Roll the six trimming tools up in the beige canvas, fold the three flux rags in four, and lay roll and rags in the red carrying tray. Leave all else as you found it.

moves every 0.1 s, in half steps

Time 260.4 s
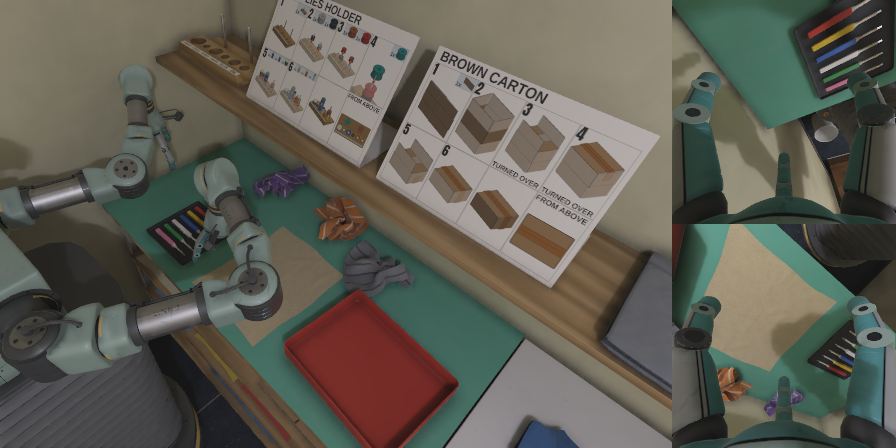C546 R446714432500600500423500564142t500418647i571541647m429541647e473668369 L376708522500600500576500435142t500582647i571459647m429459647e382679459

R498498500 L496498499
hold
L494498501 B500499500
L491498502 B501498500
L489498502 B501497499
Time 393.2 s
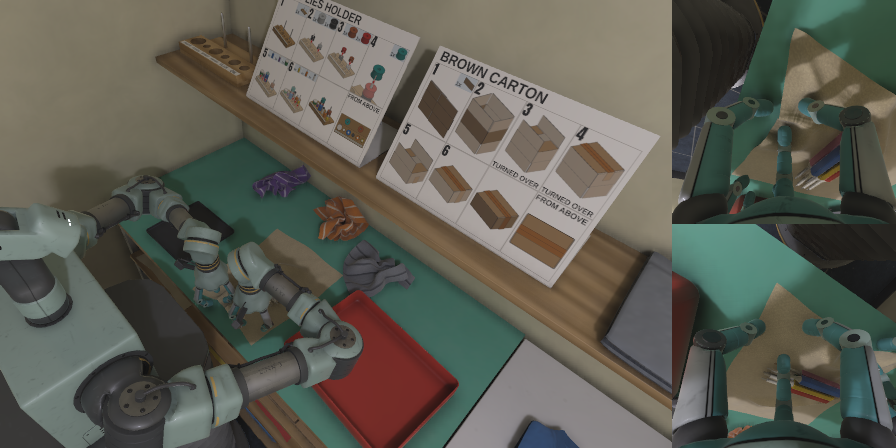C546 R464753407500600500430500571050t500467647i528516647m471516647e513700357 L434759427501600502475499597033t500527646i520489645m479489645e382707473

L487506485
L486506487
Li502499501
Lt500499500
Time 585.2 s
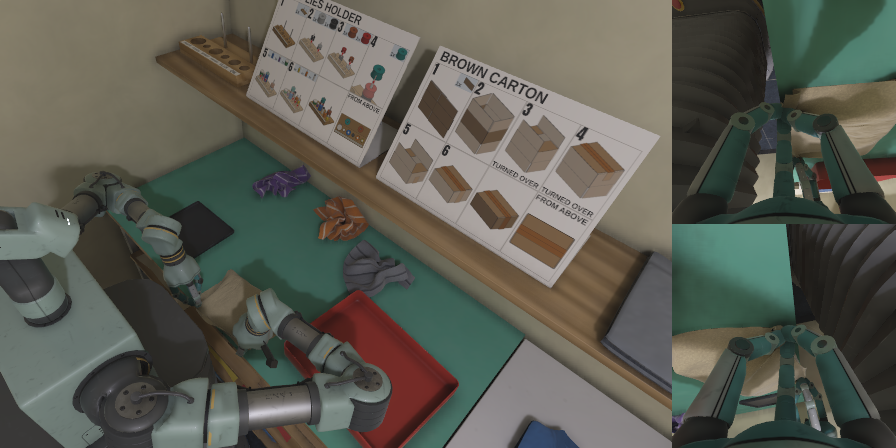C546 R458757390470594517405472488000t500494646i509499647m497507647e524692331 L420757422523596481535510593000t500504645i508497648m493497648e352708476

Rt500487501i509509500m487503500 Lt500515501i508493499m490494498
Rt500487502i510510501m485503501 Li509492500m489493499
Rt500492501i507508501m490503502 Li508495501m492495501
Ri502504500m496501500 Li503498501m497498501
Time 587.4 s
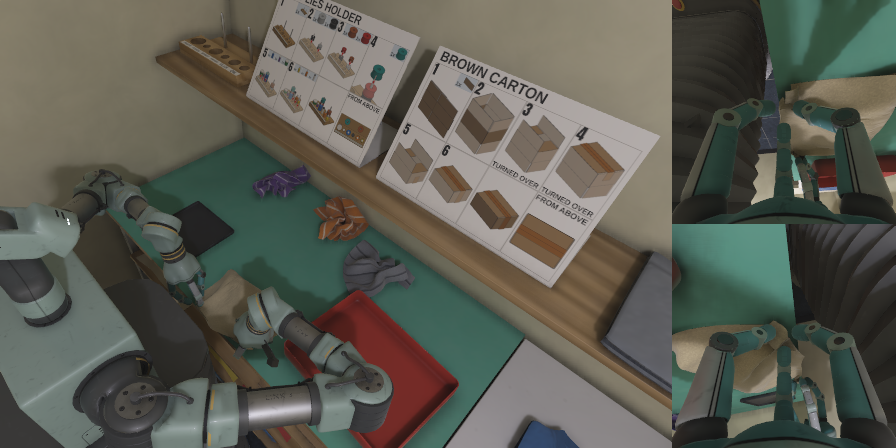C546 R459755390470594517405472488024t500480647i517510647m483510647e525690330 L421754423523596481535510593025t500521646i517490647m482490647e353707477

R505470497t500496500i504502500m496502500 L502468509t500501500i502499500m499499500
R504472499t500496500i504502500m497502500 L500472510
R504474501t500496500i503502500m497502500 L500474510t500501500m498499500
R503478505500498498500t500496500i504502500m496502500 L500476512
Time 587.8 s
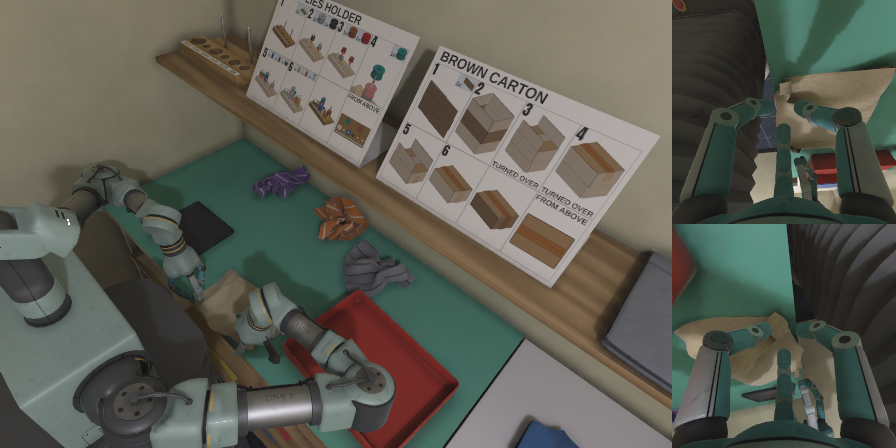C546 R460750390470594517405472488034t500474647i522512647m479513647e525687329 L421750424523596481535510593028t500522646i519489647m481489647e353704478

R501478506500496498500t500496500i504502500m496502500 L500478512t500502500i501499500
R500480510501494496500t500496500i504502500m496502500 L497480514
R497478514501492494500t500496500i504502500m496502500 L495480515i502499500m499500500
R496480518502488490500t500496500i504502500m496502500 L492482517
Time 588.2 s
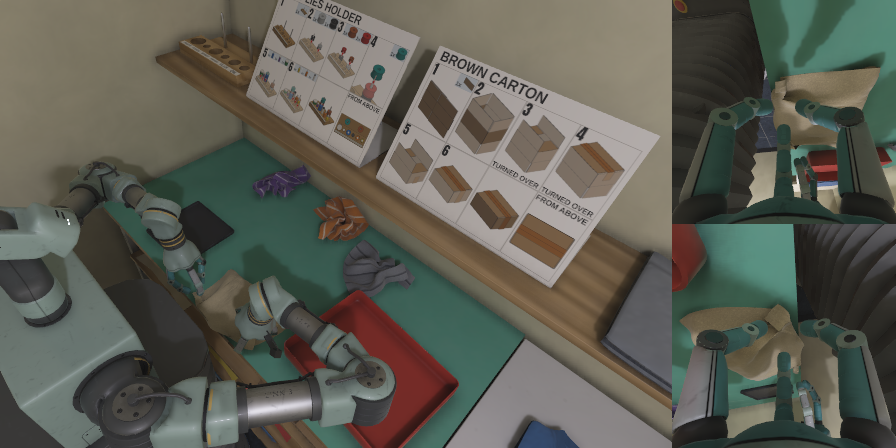C546 R461747392471594516405474485044t500469647i526515647m474515647e525685331 L421747427523596481535510593031t500524646i520488647m480488647e351701478

R494480519502486490500t500496500i503502500m496502500 L492482519t500501500m498499500
R494480521502484488500t500496500i504503500m496503500 L490482520
R493480523500484488500t500496500m496502500 L490482520t500502500i501499500
R493482525501482486500t500495500i505503500m496503500e487464550 L489484522
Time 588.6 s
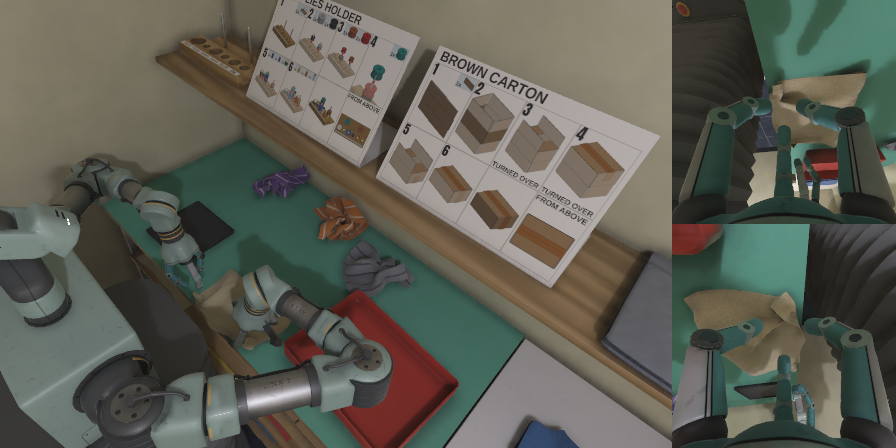C546 R460744395476596515405480477055t500464647i530518647m469518647e524681338 L419744430523596481535510593033t500525646i521488647m478488647e348699479

R492482527501480486500m497502500 L489484522i501499500m499499500
R492484527501480486500t500495500i505502500m496502500 L489486522t500501500
R492486527501480486500i503502500m496502500 L487486522t500501500i501499500m499499500
R492488527501480486500t500495500i504502500m495503500 L490488520
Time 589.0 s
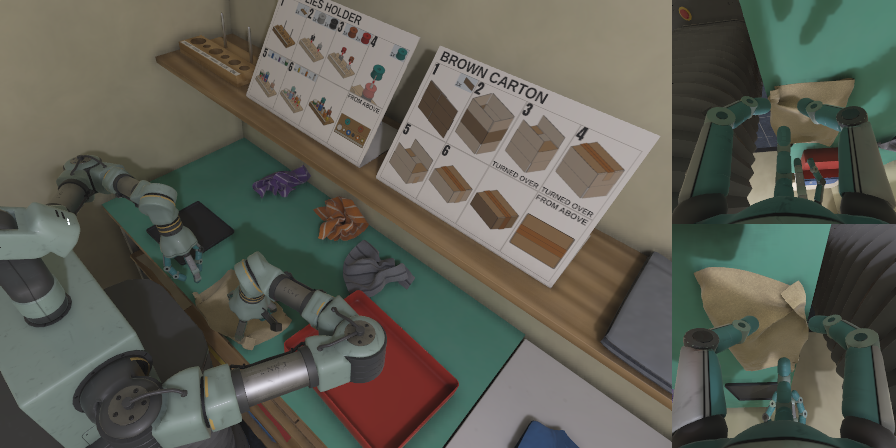C546 R459742399481597513406486468064t500459647i535520647m466520647e521675346 L418742434523596481535510593036t500526646i522487647m478487647e344696478

R490488529500480488500i504502500 L490488520t500501500i502499500m499499500
R490490527500480490500t500495500i505503500m495503500 L490488520t500501500
R491492525500480490500 L492488521m499500500
R491496523500480492500t500495500i504503500m495502500 L492490519
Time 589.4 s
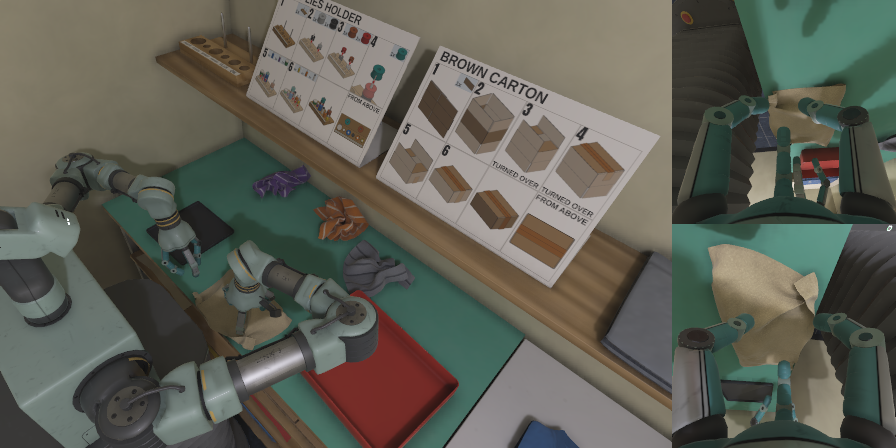C546 R458741405487599511410493456077t500454647i540523647m460523647e518671353 L416740438523596481535510593039t500527646i524486647m477486647e340694478

R491496523500482492500t500496500i504502500m496502500 L494490517
R491498523497482493500t500495500i505503500m496503500 L494492517
R491498523497482493500t500496500m496502500 L494492517500498502500
R491498523497482493500t500495500i504503500m496503500 L494492517
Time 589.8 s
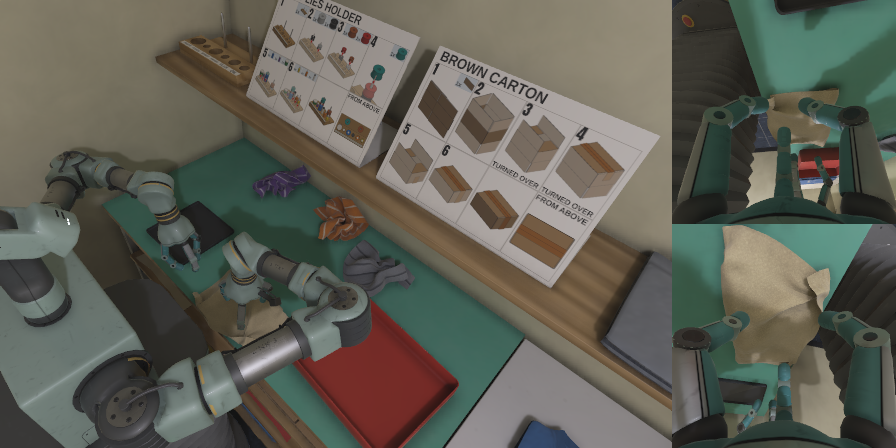C546 R457741409490599508415496447088t500448647i545526647m455526647e515669359 L415739441523596481535510593039t500527646i524486647m476486647e337693478

R489498522499482494500t500496500i504502500m496502500 L495492515500496502500
R489498522499482494500t500495500i505502500m496503500 L497492516500496500500
R489500522499482494500t500495500i504502500m496502500 L497492516500494500500
R489500522497482493500t500495500i504503500m496502500 L497492516498494500500
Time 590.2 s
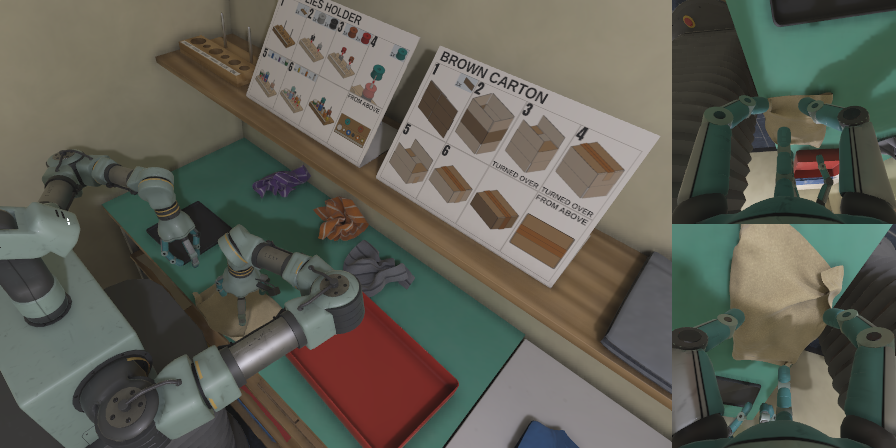C546 R455741413493600506421498438099t500442647i550528647m451529647e511667364 L414739444522596481533511594039t500527646i524486647m476486647e336692478

R489500522497482495500t500496500i504503500m496502500 L495492515498494502500
R489502522497482495500t500496500i504503500m495503500 L495492515498494502500
R487502524499482496500 L497492516500492502500
R487504522499480496500t500496500i504502500m496502500 L497492516500492502500
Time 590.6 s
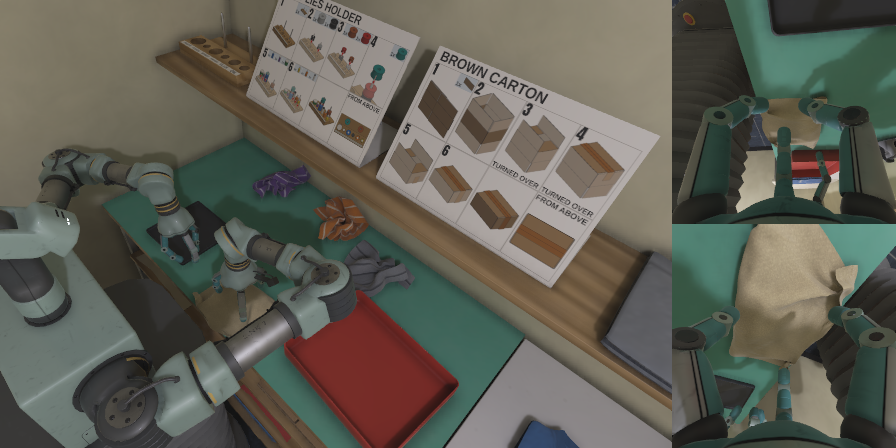C546 R453742417495600504428499431109t500437647i554532647m446531647e507666369 L414738447522595481530512595039t500527646i524486647m476486647e334691477

R487504524499480496500t500496500 L497494514500492502500
R487504524497480495500t500495500i505502500m496503500 L497494514498492502500
R485506523497480493500i504502499 L499496514498490502500
R485506523497480495500t500495499i505503499m495503499 L499496514498490502500
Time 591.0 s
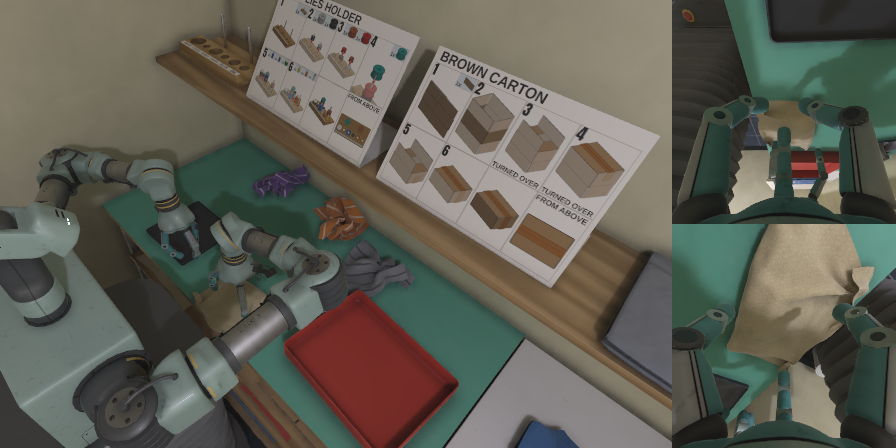C546 R451743421498600502436500423120t500432647i559534647m442534647e503665375 L413737450522596481525514596039t500527646i524486647m476486647e333691477

R485508521499482496500t500496500 L497496514498490502500
R488508518498484498500t500496500i503502500m496502500 L498496510500492502500
R491506512498488498500 L498496508500494502500
R494502507
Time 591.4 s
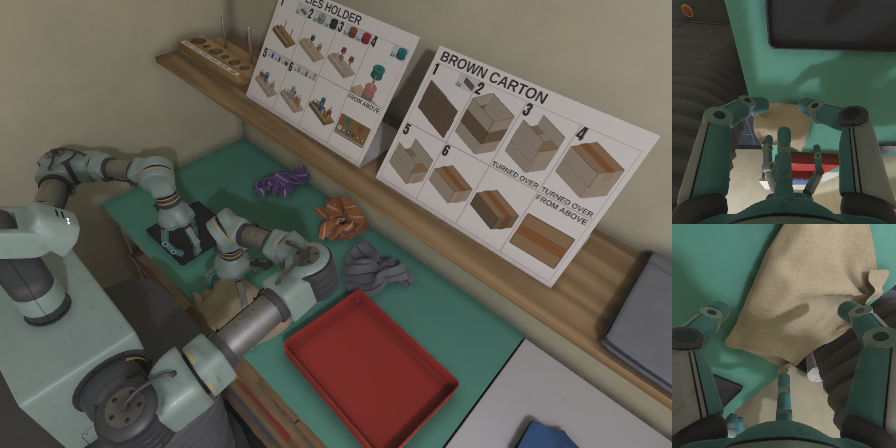C546 R449744424499600501443500418129t500427647i563536646m437536647e499666379 L413737452523596481520515597039t500527646i524486647m476486647e332690477

hold
R500498500
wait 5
R501498496
hold
hold
hold
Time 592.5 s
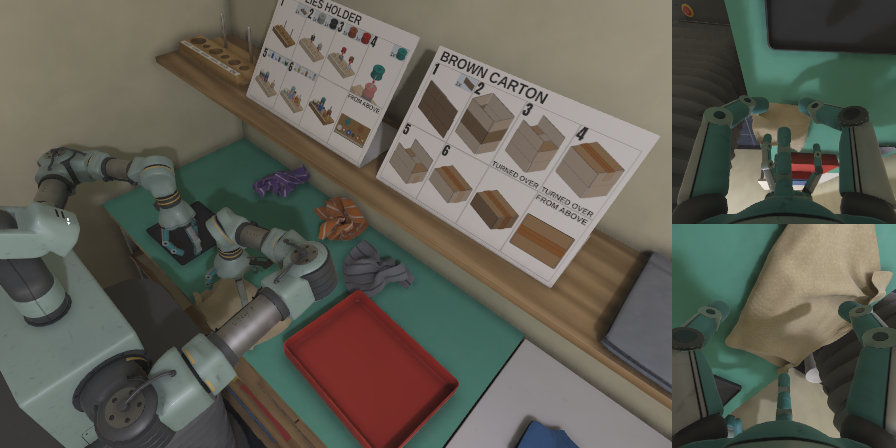C546 R449745425500600500445500417130t500427647i563536647m436537647e499666379 L413737453522596481519515597039t500527646i524486647m476486647e332690477

R500508498
R500518498t500501500m501499500
R500534498
R500542498
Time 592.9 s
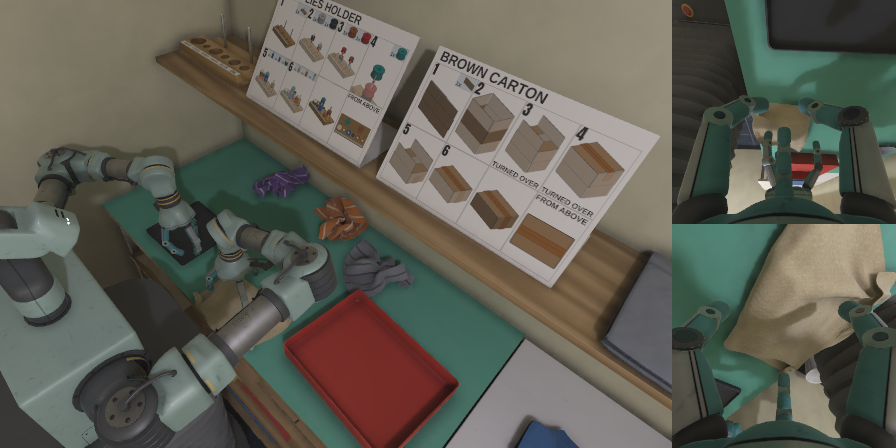C546 R449747425500600500445500417129t500428647i563536647m437536647e499667379 L413737453522596481519515597039t500527646i524486647m476486647e332690477

R500544498
R500540498
R500534498
R501528496
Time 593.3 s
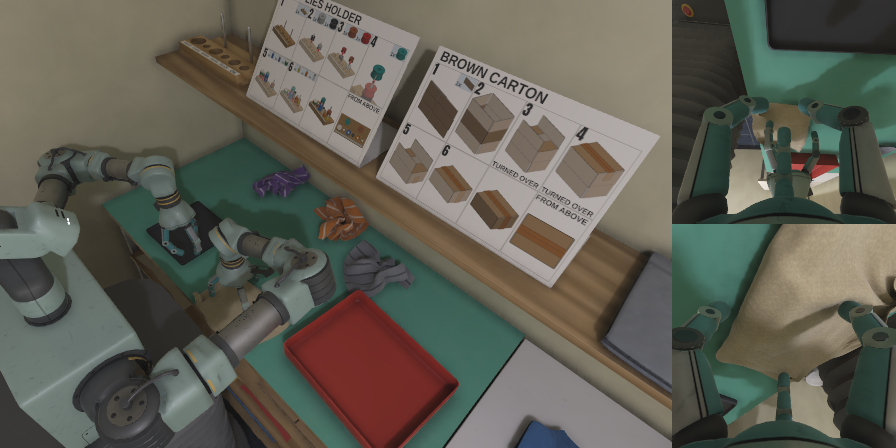C546 R449754426500600500445500417129t500428647i563536647m438536647e498672380 L413737453522596481519515597039t500527646i524486647m476486647e332690477

R500520498
R500512498
R498506498
hold
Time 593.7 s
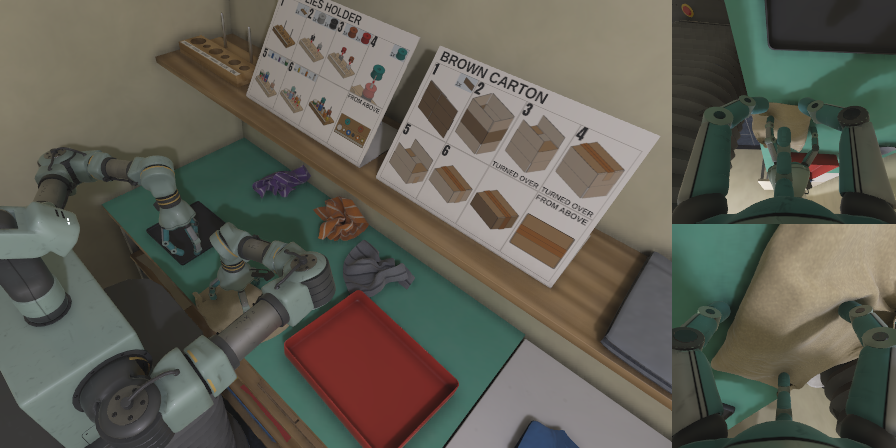C546 R449758426500600500445500417129t500428647i563536647m438536647e498675381 L413737453522596481519515597039t500527646i524486647m476486647e332690477

hold
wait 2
R502498498t500502500i498499500m501499500
R502498500i496498501m503498501
R504498503t500507501i491495502m509495502
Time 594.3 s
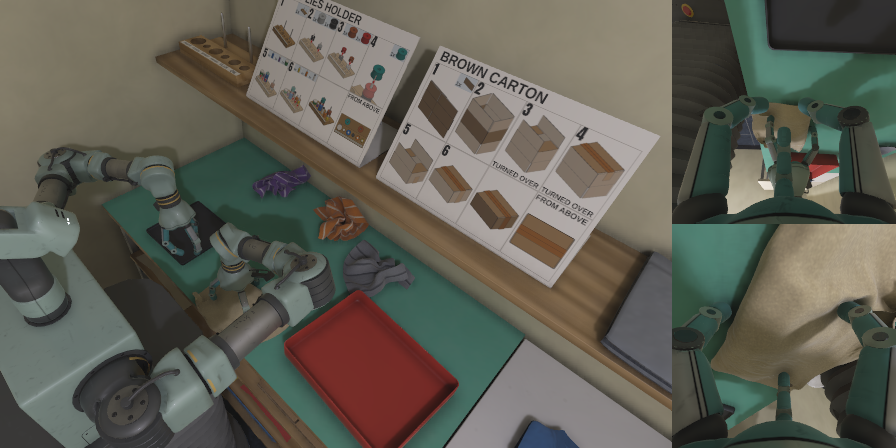C546 R449758426500600500445500417127t500429647i562536647m438535647e498675381 L413737453522596481519515597039t500527646i524486647m476486647e332690477

Rt500504500i496498500m503498500
R504496503i498499499
R504496503i499499499m500500499
R504496503t500502500i497498500m502499499
